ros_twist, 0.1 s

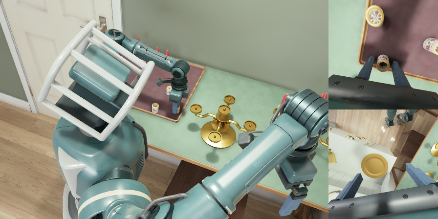R 372 -305 473, 0 0 -100, 0 100 0, 110. L 360 366 33, 0 0 -100, 51 86 0, 45. Base. Camera 58 -603 1040, 17 68 -71, 98 -20 4

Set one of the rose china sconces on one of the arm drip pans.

right_twist: {linear: {x: 0.000, y: 0.000, z: 0.000}, angular: {x: 0.00, y: 0.00, z: 0.00}}
right_gripper: {position: 0.110}
left_twist: {linear: {x: -0.001, y: 0.003, z: -0.007}, angular: {x: 0.00, y: 0.00, z: 0.00}}
left_gripper: {position: 0.045}
cmd_vel: {linear: {x: 0.000, y: 0.000}, angular: {z: 0.00}}
